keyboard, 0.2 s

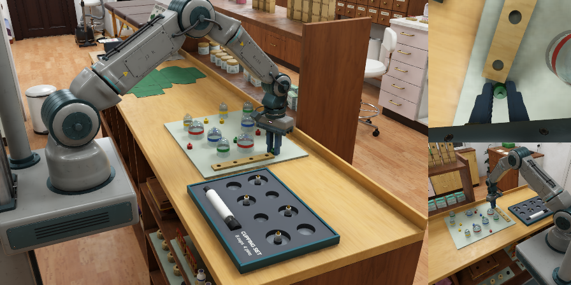R 178 625 1217, 1 100 0, -72 0 69, 17. Base. Camera 649, -1 44 90, 100 2 0

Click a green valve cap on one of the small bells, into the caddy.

> x16
